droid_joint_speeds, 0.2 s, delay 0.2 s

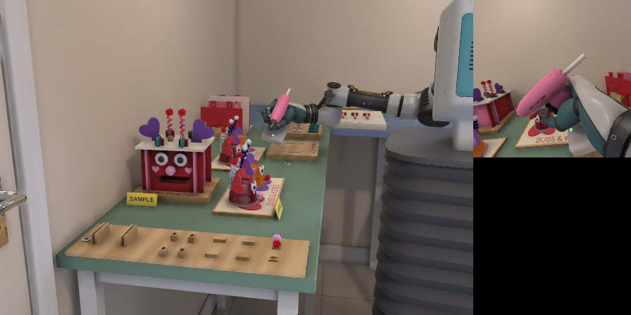R joints 6 49 94 127 -29 -28, 545 -311 128, 45 79 -40, 82 -20 54, 0, tips 16 20 123, 19 33 102, 5 36 103, -8 25 75, -18 26 85. Torso joints 360. Base. Camera 79 1146 434, 35 -90 -27, -93 -36 0

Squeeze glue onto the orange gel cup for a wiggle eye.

[0.48, -0.11, -0.86, 0.33, -0.15, -1.30, 1.00, 0.000, 0.000, 0.000, 0.000, 0.000, 0.000, 0.000, 0.000, 0.000, 0.000, 0.000, 0.000, 0.000, 0.000, 0.000, 0.000, 0.000, 0.000, 0.00]
